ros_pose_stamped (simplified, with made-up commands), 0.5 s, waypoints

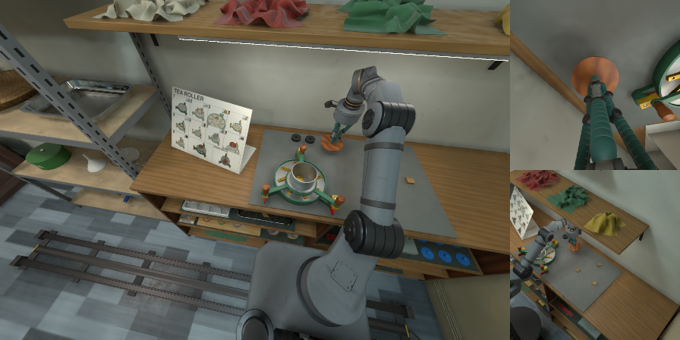R 686 -86 90, 9 -2 -100, -98 -16 -8, 11. Base. Camera 13 182 675, 58 11 -81, 18 -98 0
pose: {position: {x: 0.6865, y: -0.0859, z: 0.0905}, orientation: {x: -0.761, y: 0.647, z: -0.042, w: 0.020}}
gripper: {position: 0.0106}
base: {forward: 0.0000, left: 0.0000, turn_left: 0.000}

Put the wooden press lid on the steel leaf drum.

pose: {position: {x: 0.5111, y: -0.0610, z: 0.1567}, orientation: {x: -0.761, y: 0.647, z: -0.035, w: 0.012}}
gripper: {position: 0.0000}
base: {forward: 0.0000, left: -0.0001, turn_left: 0.000}
